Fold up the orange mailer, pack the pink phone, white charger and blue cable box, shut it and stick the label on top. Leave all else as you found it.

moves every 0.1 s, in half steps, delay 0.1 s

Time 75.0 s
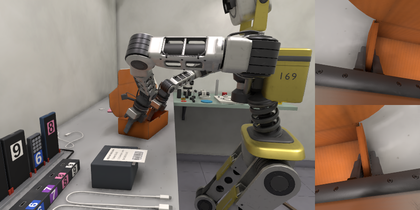C513 R492585521457588522536494593016e568516554 L469584468454587518542503591011e491497398

hold
L496532496
hold
hold
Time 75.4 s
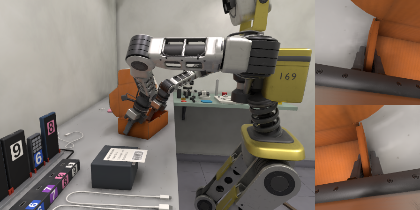C513 R492585521457588522536494593016e568516554 L469585468455588516543505590015e492498399

L496524498
L496514498
L496508498
hold
hold
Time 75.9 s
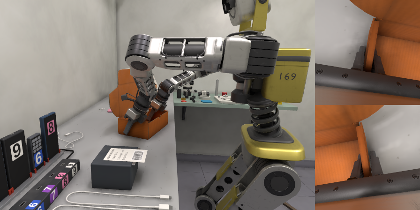C513 R492585521457588522536494593015e568516554 L469585468456588516543506590015e491498399

hold
L494498499500496504497
L490488499500492504495
L490486501499494506496
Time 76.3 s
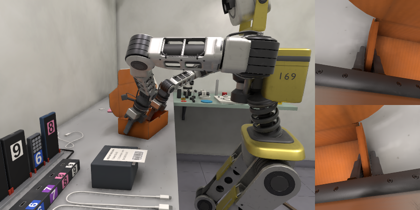C513 R492585522457588522536494593016e568516554 L469584468455588515542506591011e492497399

L492490499
L494496497498498504497
L494498495498498504500
hold
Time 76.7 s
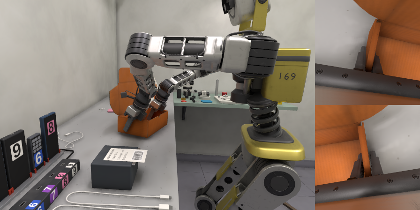C513 R492585522457588522536494593016e568516554 L468582469455588515540505591009e491496399

hold
hold
L494506495497498506507
L494508495
L500508500
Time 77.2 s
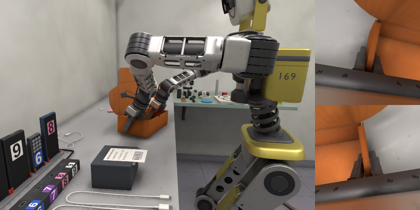C513 R492585522457588522536494593015e568516554 L468583468454588514540506592016e492497399

hold
hold
hold
L498500500500500500495
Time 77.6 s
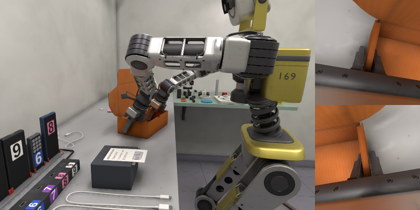C513 R492585522458588522536494593016e568516554 L468583468453587514539507592016e492497399

hold
hold
L498500498498500500497
hold
